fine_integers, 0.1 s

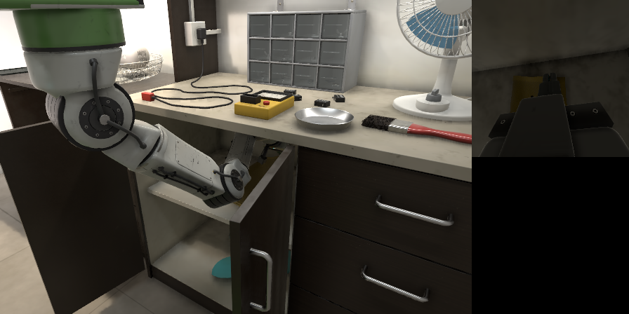R 1091 11 517, 73 3 -68, 4 -100 0, 2. Camera 49 -480 1018, 75 52 -41, 56 -83 -2
109126,1122,51664,-28636,-541,-12459,205

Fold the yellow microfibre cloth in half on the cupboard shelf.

109971,1,49422,-28726,-581,-12385,0
